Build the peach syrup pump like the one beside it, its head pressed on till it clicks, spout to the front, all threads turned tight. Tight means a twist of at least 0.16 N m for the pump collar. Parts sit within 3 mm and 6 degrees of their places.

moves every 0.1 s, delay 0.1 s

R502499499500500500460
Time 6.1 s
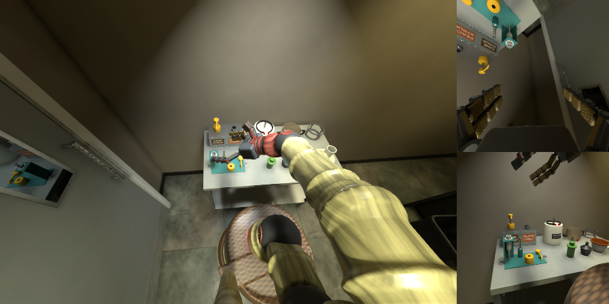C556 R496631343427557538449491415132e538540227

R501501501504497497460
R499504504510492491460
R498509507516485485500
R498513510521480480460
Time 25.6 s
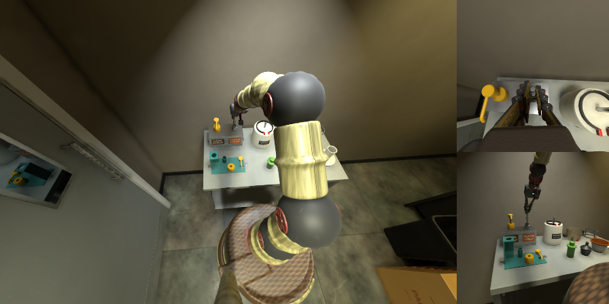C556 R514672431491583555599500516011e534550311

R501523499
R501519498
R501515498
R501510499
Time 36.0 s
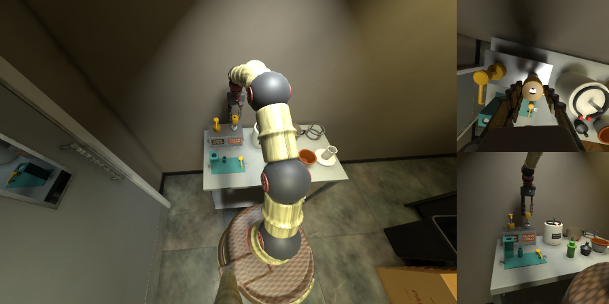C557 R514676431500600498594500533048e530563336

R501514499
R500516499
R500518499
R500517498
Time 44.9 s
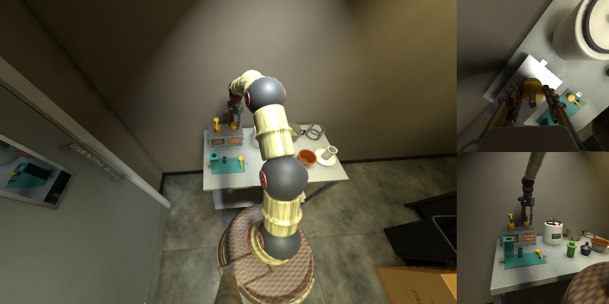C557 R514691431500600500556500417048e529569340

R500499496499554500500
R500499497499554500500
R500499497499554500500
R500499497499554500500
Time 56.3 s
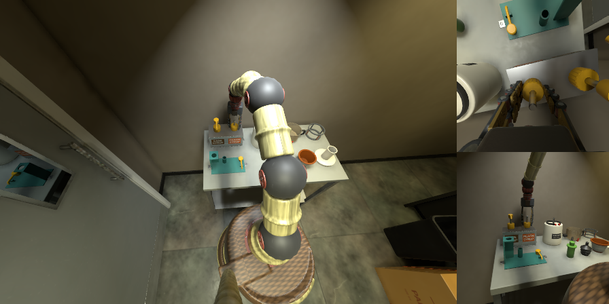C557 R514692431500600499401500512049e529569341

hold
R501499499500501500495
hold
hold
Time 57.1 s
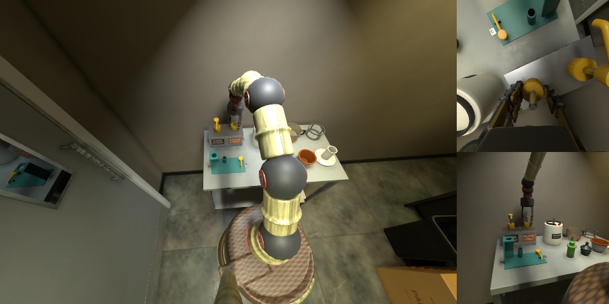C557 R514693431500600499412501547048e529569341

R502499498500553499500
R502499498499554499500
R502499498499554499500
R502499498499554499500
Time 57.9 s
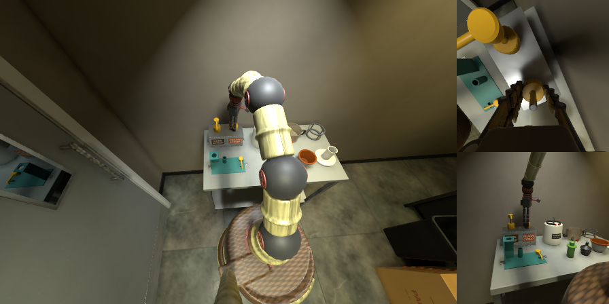C557 R514693431500600500553500585048e530569341

R502499496498554500500
R502499496498554500500
R502499496498554500500
R502499496498554500500
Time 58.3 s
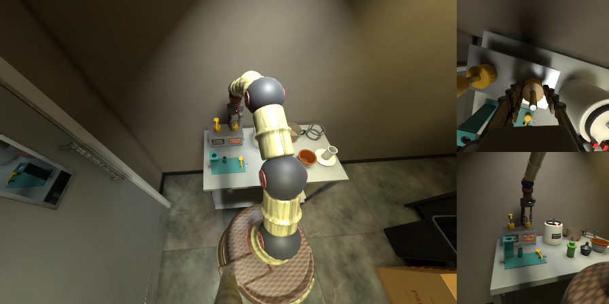C557 R514693431500600500598500519048e529569341

R501499495499554500500
R501499495499555500500
R501499495499555501500
R501499496499554501500
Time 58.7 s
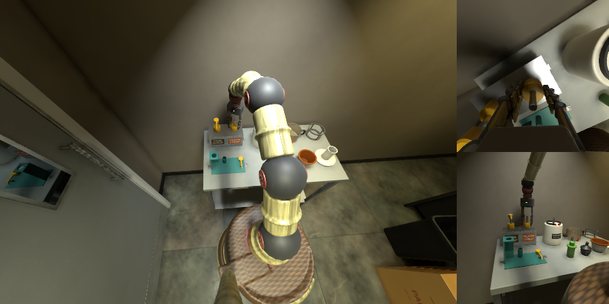C557 R514693431501600500580499440048e529569340

R500499496499554501500
R500499496499552501500
R500499496499542501500
R500499496499531501500
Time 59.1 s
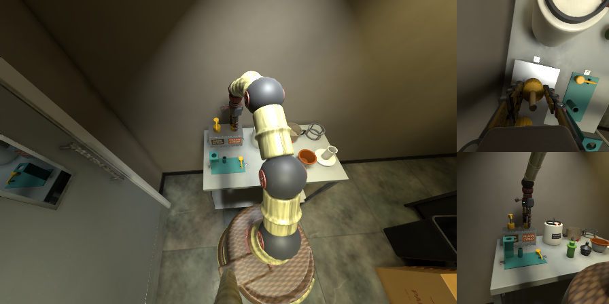C557 R514693431501600499519499402048e529570341

R500499497499522500500
R499499497500518500500
R499499497500515500500
R499499497500512500500
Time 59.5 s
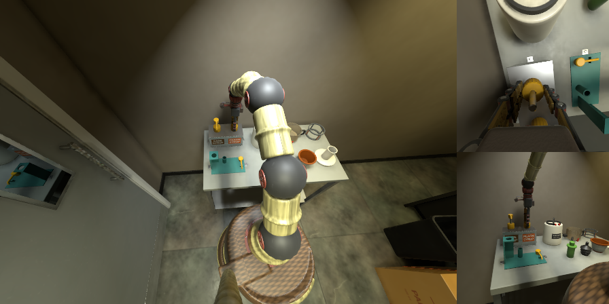C557 R514693431501600499490499400048e529570341

R499499497500509500500
R499499497500506500500
hold
hold
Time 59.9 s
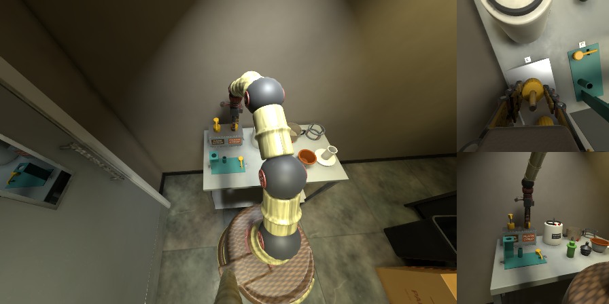C557 R514693431501600499481499402048e529570341

R500498499
hold
hold
hold
R500498498500500500511
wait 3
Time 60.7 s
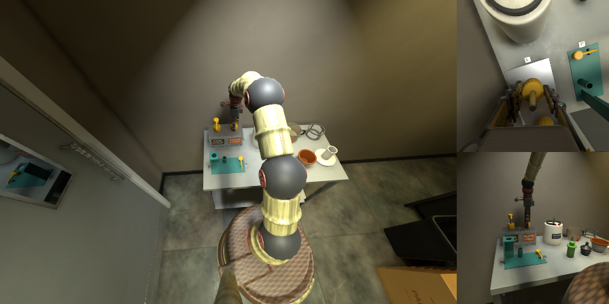C557 R514693431501600499481499402048e529570341

hold
R500498499
hold
hold
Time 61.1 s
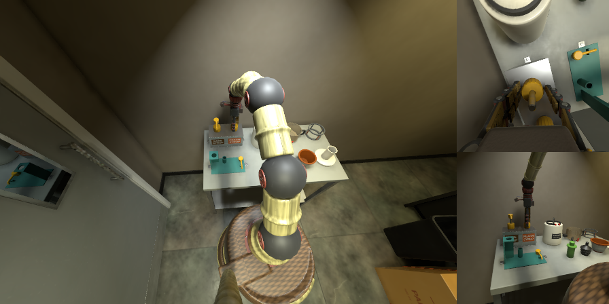C557 R514693431501600499481499402059e529570342

R500498499500499500500
R500496498500492500500
R500493498500481501500
R500490498500468501500
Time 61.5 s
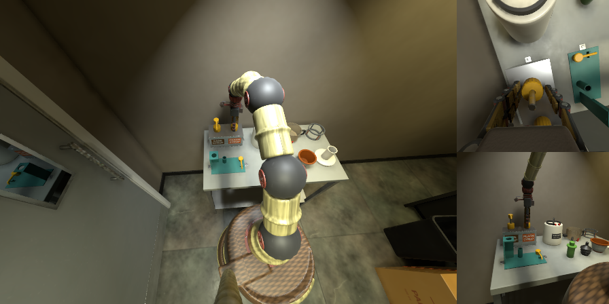C557 R514692431500600498502498400059e529569341

R501488499500459500500
R500487499500455500500
R500486499500454500500
R500486498500453501500
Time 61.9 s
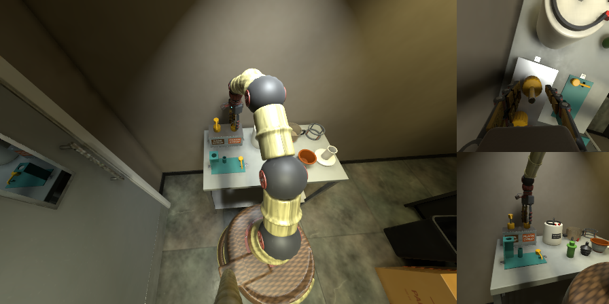C557 R514687431500600499557499418059e529567340

R501486498500453501500
R502486496501454500500
R502484491502454500493
R504481479505456499500
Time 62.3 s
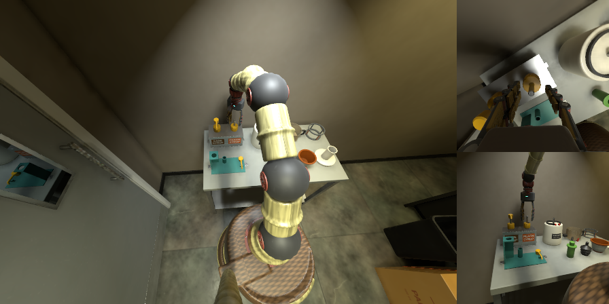C557 R514682429500600500597500475059e530563336

R507480465509460499500
R510489456513474500500
R513502452515490501500
R514512452516499502500
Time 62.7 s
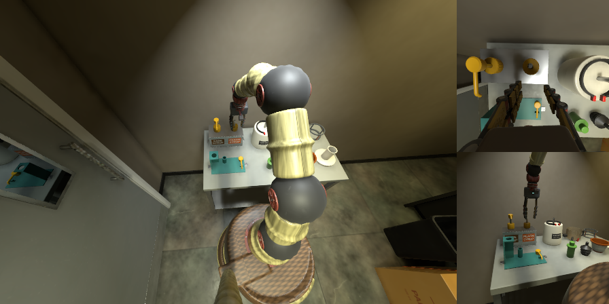C556 R518678413497598519599500515052e534548315

R514514453516501503500
R513517454516501503500
R513520455515501502500
R511528459513501502500
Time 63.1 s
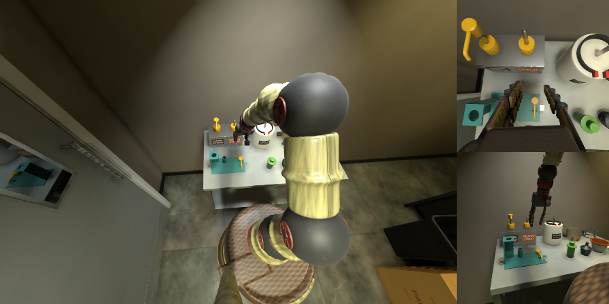C556 R523686393494590542599500514052e537543296

R509537467511500502500
R507543477508499501500
R504544485505499501500
R503535490503500500500
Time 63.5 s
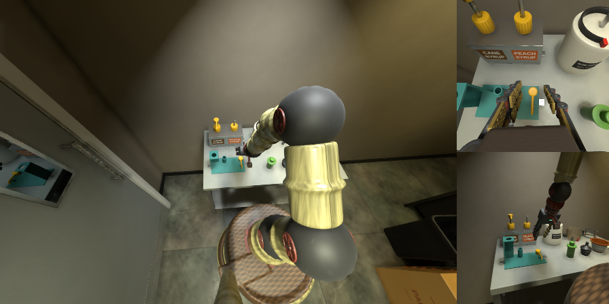C556 R526704382492584554599500514052e537551302

R502524493502500500500
R501513495
R501507496501499500500
R501503498
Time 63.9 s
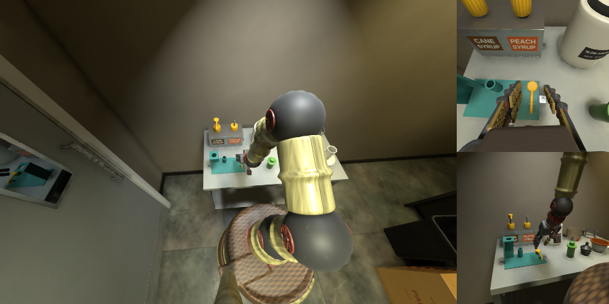C556 R526712379492583555599500515052e536556307

hold
hold
hold
hold
hold
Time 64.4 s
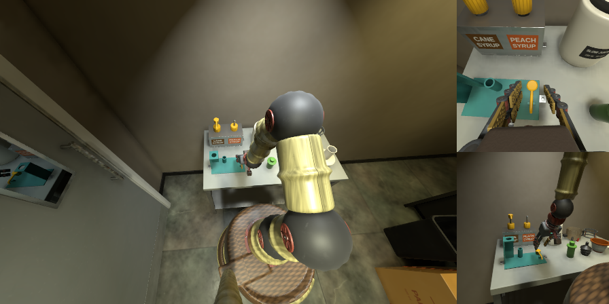C556 R526713379492583556599500515052e536556307

hold
R501499500
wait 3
R500506503
R499514507
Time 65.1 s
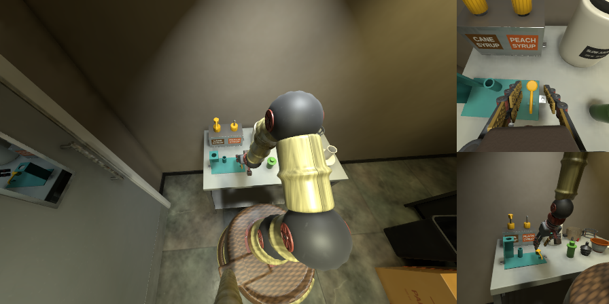C556 R526714380492583556599500515052e536557309

R498518509
R499517508
R499514505
R500509504
